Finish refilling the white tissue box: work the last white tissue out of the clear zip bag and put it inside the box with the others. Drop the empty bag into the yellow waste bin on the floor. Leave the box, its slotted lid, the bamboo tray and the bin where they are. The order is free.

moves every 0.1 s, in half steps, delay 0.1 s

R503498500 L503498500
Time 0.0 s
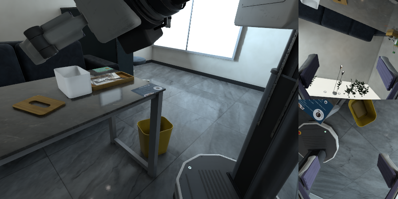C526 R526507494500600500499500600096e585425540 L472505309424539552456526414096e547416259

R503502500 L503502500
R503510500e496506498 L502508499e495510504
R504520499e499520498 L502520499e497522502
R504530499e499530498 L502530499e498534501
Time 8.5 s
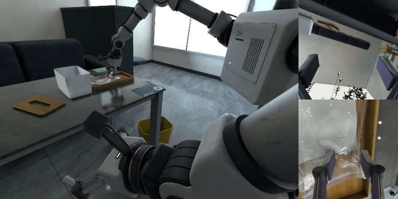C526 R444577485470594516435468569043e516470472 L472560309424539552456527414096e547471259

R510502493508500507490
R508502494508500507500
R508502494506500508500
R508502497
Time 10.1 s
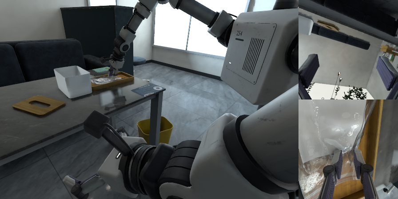C526 R446577483464591522437459566021e516467469 L472560309424539552456527414096e547471259

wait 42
R498500507498502497509
R494498512492502493523
R489498516490500490500
R488498514487500490537
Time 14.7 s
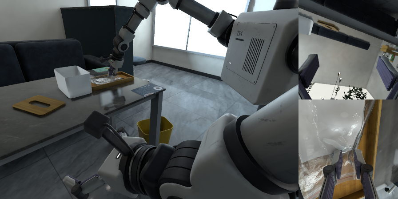C526 R445577484467593520437463568022e516469471 L472560309424539552456527414096e547471259

R490496513487500490500
R491490512487500490528
R496476508489500488500
R501462502488500487493
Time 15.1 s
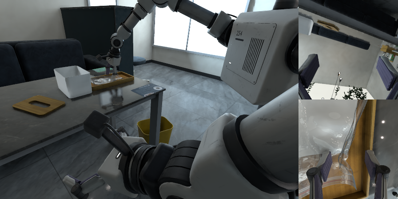C526 R443576486475596511434474571057e516471475 L472560309424539552456527414096e547471259

R510460497484500485500
R520470493482500483489
R528484491481500482500
R532492489481500482500
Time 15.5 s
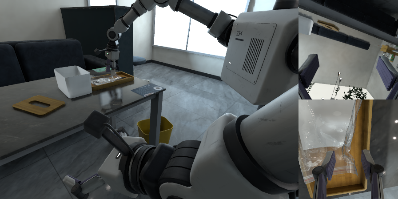C526 R445570485485599501432489573038e517470477 L472560309424539552456527414096e547471259

R524496492486500488500
L503498500
hold
hold
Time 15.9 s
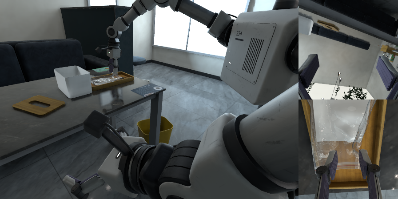C526 R449569484492599493432499573038e518470478 L472560309424539552456527414096e547471259

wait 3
R504500502
hold
R504498502
hold
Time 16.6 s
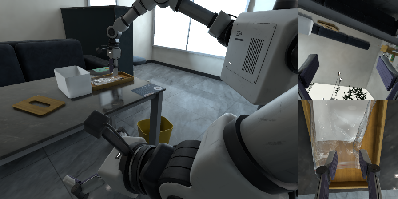C526 R449569484492599493432500573038e518470479 L472560309424539552456527414096e547471259

hold
hold
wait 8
R510512490507500492494
R518526481514500485500
